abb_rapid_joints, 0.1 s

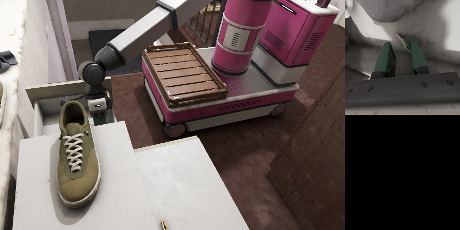R joints -24 70 210 211 27 -61 -168, 767 446 95, 1 44 -90, 0 -90 -44, 28. Camera 789 1034 729, -32 -64 -70, -93 35 11
MoveAbsJ [-23.9,70.0,210.0,210.9,27.1,-61.1,-167.6], vmax, fine, tool0;
g_MoveTo 27.8;

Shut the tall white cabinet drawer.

MoveAbsJ [-23.6,70.7,207.0,207.9,26.9,-61.9,-167.5], vmax, fine, tool0;
